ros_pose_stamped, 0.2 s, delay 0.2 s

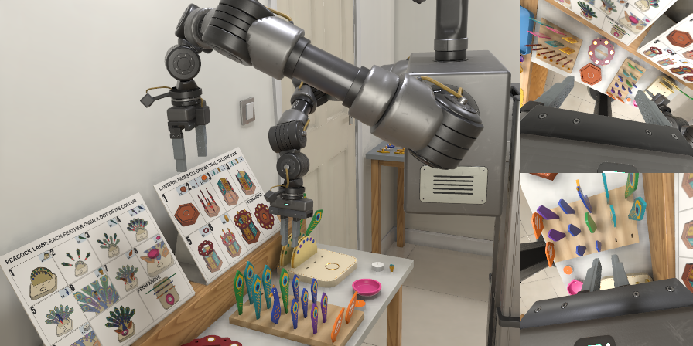R 442 -157 934, 5 18 -98, 96 -27 0, 20. L 584 113 1245, 0 0 -100, 0 -100 0, 110. Base. Camera 100 1225 1571, 27 -92 -29, -96 -27 -6
right_pose: {position: {x: 0.4422, y: -0.1568, z: 0.9340}, orientation: {x: -0.795, y: -0.599, z: -0.077, w: 0.057}}
right_gripper: {position: 0.0200}
left_pose: {position: {x: 0.5842, y: 0.1129, z: 1.2450}, orientation: {x: -1.000, y: 0.000, z: 0.000, w: 0.000}}
left_gripper: {position: 0.1100}
base: {forward: 0.0000, left: 0.0000, turn_left: 0.000}

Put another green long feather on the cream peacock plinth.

right_pose: {position: {x: 0.4373, y: -0.0858, z: 0.9197}, orientation: {x: -0.789, y: -0.607, z: -0.068, w: 0.057}}
left_pose: {position: {x: 0.5842, y: 0.1130, z: 1.2448}, orientation: {x: -1.000, y: 0.000, z: 0.000, w: 0.000}}
